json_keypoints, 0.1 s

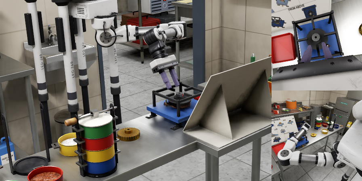R 759 -121 131, 53 -9 -84, -17 -99 0, 35. Camera 1888 -1534 760, -65 68 -34, 74 67 -5
{"arm": {"points": [695.0, -109.9, 231.5, 763.7, -94.3, 130.5, 754.3, -148.2, 130.6]}}

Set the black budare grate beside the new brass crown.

{"arm": {"points": [695.3, -110.7, 217.4, 764.0, -95.3, 116.5, 754.6, -149.1, 116.6]}}
